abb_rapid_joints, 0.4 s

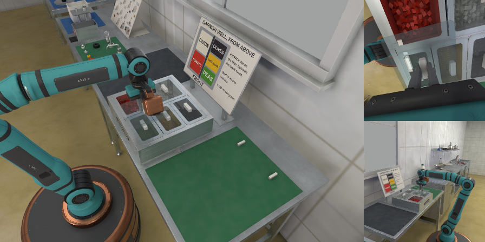R joints -13 -20 111 -1 89 86, 439 85 170, 0 -1 -100, 95 30 0, 15. Base. Camera 430 -716 887, 15 68 -72, 98 -22 0
MoveAbsJ [-13.0,-20.1,111.4,-0.7,88.7,85.7], vmax, fine, tool0;
g_MoveTo 15.2;
Set_base [0.0,0.0,0.0];

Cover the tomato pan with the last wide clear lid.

MoveAbsJ [-28.9,-19.5,111.2,0.0,88.4,101.4], vmax, fine, tool0;
g_MoveTo 0.4;
Set_base [0.0,0.3,0.0];
